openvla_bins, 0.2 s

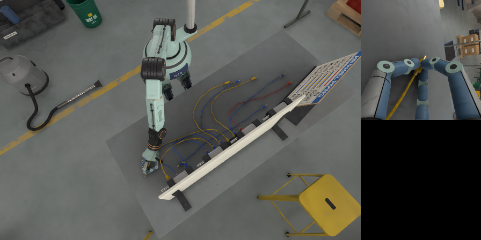R -192 295 1216, -27 92 29, -94 -19 -28, 6, tips 0 -10 143, 7 4 142, -10 11 145. Base. Camera 2083, -8 -36 -93

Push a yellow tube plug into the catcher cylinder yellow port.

128 128 127 128 128 128 0 128 128 128 128 128 128 128 128 128 128 128 128
